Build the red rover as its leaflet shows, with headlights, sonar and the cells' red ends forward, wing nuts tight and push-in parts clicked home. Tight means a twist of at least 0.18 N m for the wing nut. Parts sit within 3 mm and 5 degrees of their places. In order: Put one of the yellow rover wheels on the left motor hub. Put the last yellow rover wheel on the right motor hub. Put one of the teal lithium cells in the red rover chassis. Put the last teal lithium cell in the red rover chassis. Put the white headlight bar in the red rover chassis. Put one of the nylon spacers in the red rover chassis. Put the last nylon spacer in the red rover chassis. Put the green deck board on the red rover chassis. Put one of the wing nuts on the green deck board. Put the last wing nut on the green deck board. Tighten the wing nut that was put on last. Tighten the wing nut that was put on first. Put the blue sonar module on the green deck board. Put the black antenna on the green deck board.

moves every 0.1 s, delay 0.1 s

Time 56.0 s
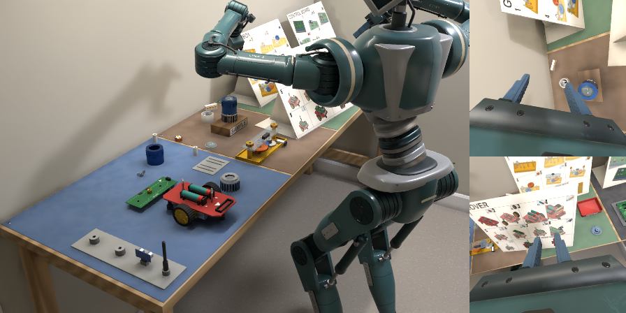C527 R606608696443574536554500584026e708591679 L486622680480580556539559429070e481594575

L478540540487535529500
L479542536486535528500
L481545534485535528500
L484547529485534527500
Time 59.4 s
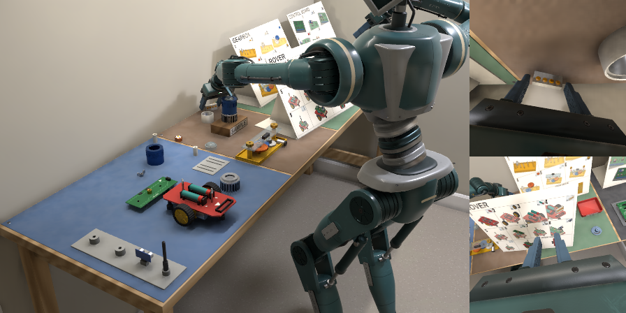C527 R606608696443574536554501584026e708591679 L470681706470584545417500444063e497614610

hold
hold
hold
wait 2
L500484500
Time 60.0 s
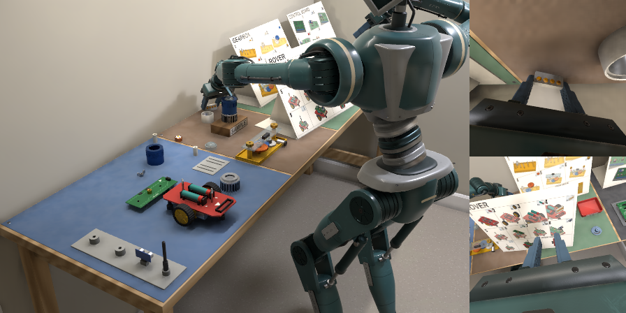C527 R606608696443574536554501584026e708591679 L470681706470584545417500444053e497614610

L501467499
L503451495
L506446490
L508443485
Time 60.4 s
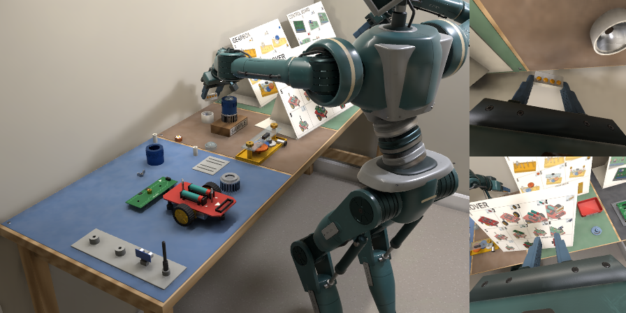C527 R606608696443574536554501584026e708591679 L471666705469584545417500444053e494608607

L511444481
L513445477
L514448474500500499500e488471474
L516450470
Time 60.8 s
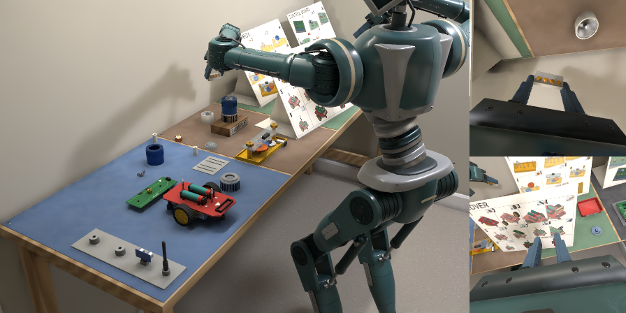C527 R606608696443574536554501584026e708591679 L476643697469584545417500444053e488597598

L517451468
L519453466
L519454464
L520457463
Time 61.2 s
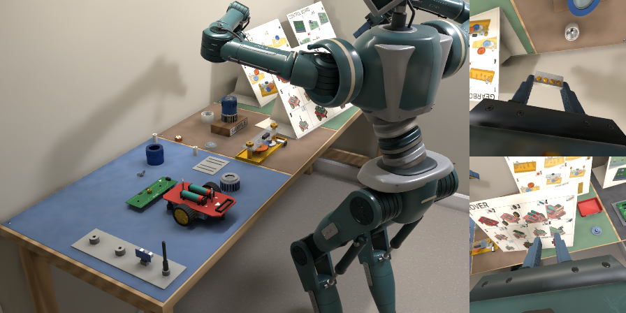C527 R606608696443574536554501584026e708591679 L484623683469584546417500444053e484586586

L521459461
L523462459
L524464457
L525467455
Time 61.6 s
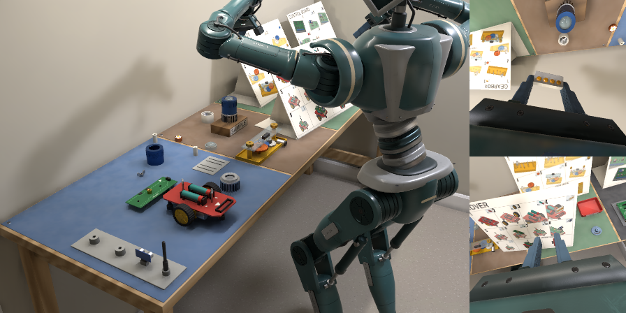C527 R605608696443574536554501584026e708591679 L493606667469583546417500444053e483580575

L525472453
L526480450499501499500e500492470
L527490450
L524509457
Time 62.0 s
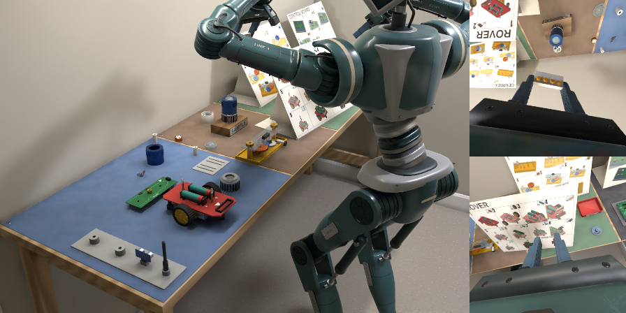C527 R605608696443574536554501584026e708591679 L504596647469583546417500444053e483576563

L518525467
L511531480
L505527491
L502517498
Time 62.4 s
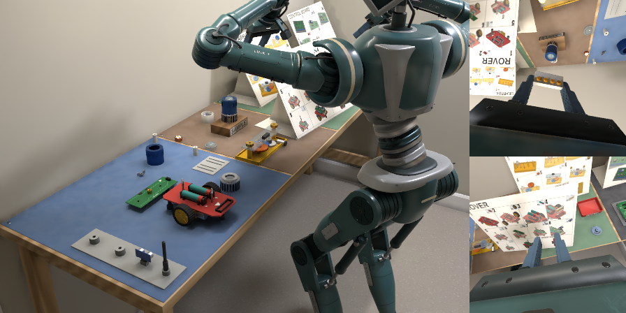C527 R605608696443574536554501584026e708591679 L510605635470584545417500444053e483580554

hold
hold
L500500500
hold
B498503502
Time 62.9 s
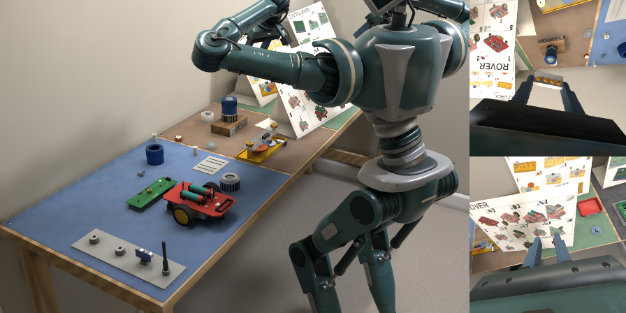C527 R606608696443574536554501584026e708591679 L511608635470584545417500444053e482582553

B496508505
B492514509
B489519513
B486524516
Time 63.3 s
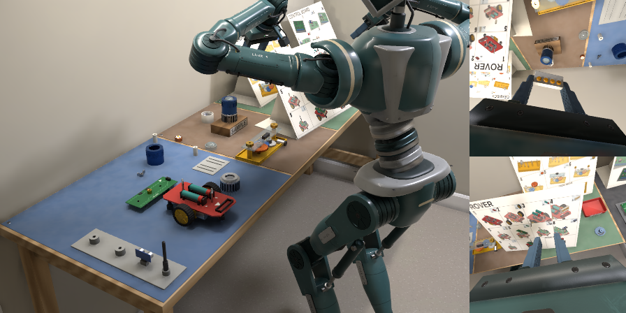C527 R601608692442574535552501585026e705591677 L508608630469584545418500443053e481582548

B484528519
B482532521
B481534523
B480536524
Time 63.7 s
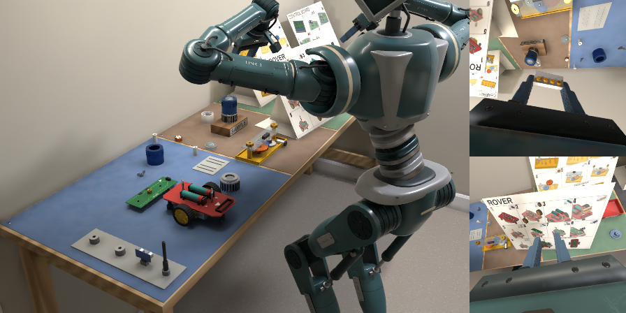C527 R589608679441574531547501588026e694591671 L499608611467584543421500438053e477582530

B479537525
B478537525
B478537525
B480535524
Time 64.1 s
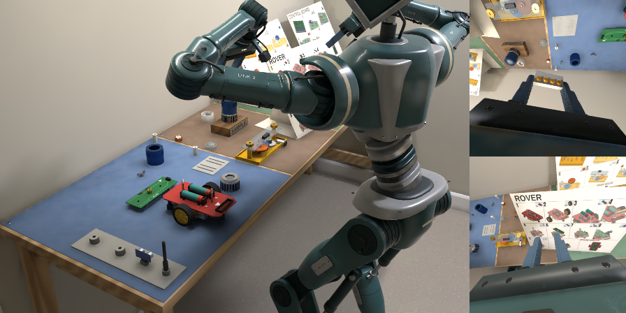C527 R574608661439574527541500591026e679591661 L489608587464584540426500433053e473582505

B482532522
B484528519
B486525517
B488521514
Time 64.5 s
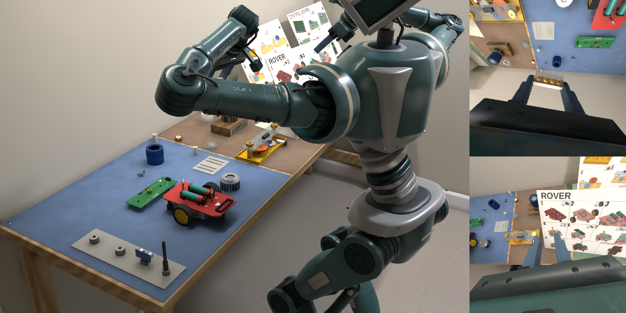C527 R562608645437574523535500594026e667591651 L482608566461584538430500429053e471582482

B491515510
B494510506
hold
B500503502
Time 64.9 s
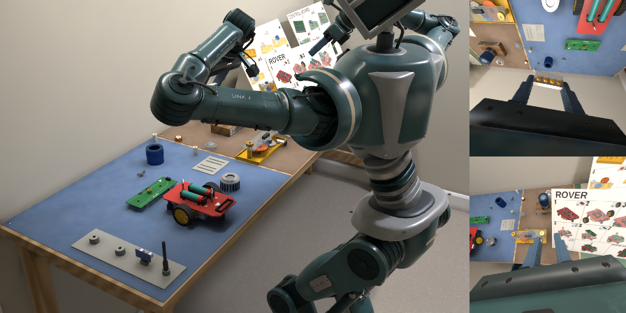C527 R558608638436574522533500594026e661591645 L480608557460584537432500427053e471582470

B500507505
B498513508
B496518511
B496523514
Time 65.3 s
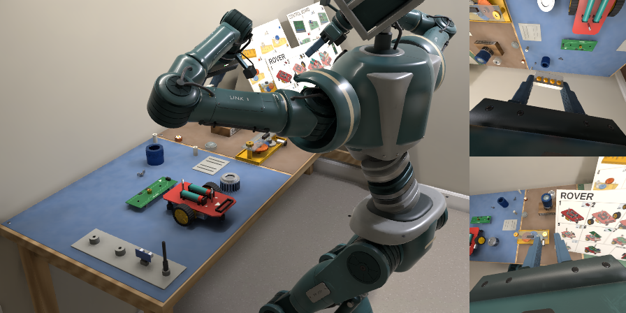C527 R554608635436574521531501595026e658591644 L477608552460584536433500426053e470582467

B495528517
B495531519
B494534521
B494536523
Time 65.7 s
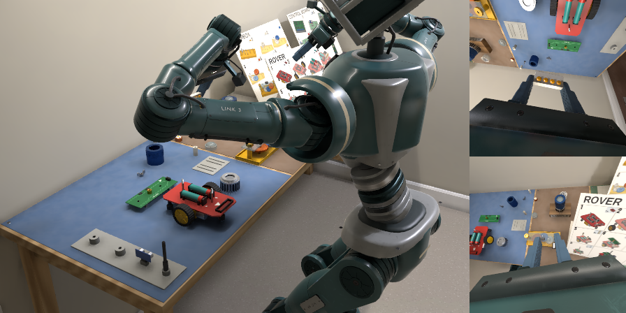C527 R542608623435574517526501596026e647591638 L469608537458584534437500422053e467582452

B493537524
B493538524
B493538524
B493537523
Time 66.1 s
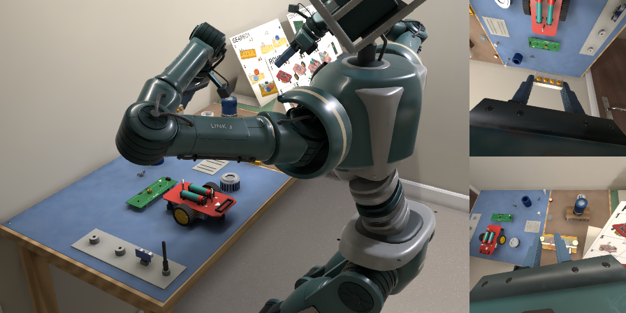C527 R527608606434574513520501598026e631591628 L460608515456584531443500418053e464582431

B494535522
B494533520
B495530519
B495526517
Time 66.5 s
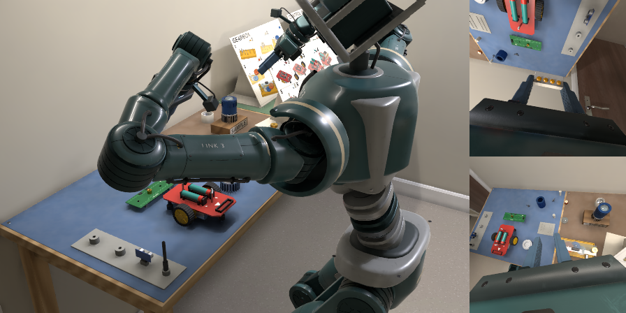C527 R514608590433574509514500599026e616591618 L454608495454584529448500415053e462582410

B496522514
B497517510
B499512507
B499506504
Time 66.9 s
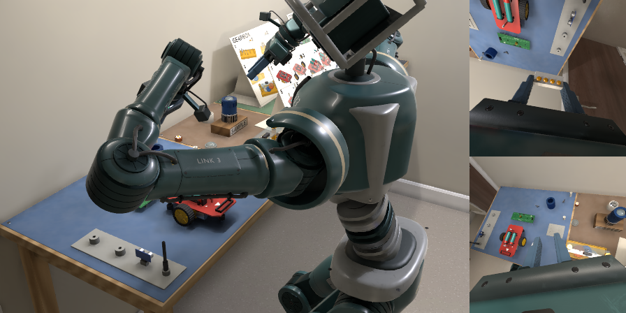C527 R507607579433574506510500600026e607591611 L450608482453584527451500413053e462582397

hold
hold
hold
hold
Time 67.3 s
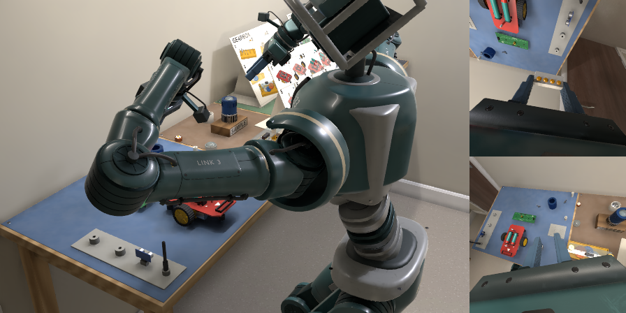C527 R507608578433574506509501600026e605591610 L450608481453584526451500413053e462582395

hold
hold
L512501509
L524505518
L534517526
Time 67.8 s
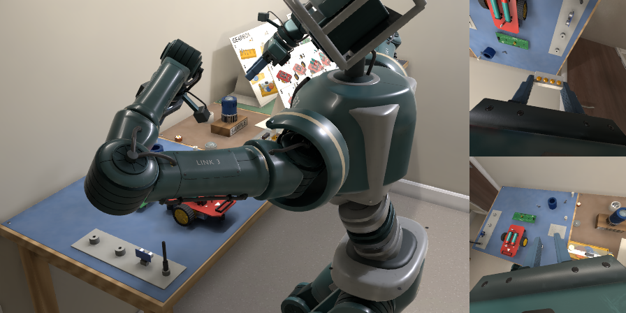C527 R506608578433574506509500600026e605591610 L451608482453584527451500413053e461581396

L539531529500501499500
L540541529e485492553
L539544529e486495560
L537546529499501499500e488501567
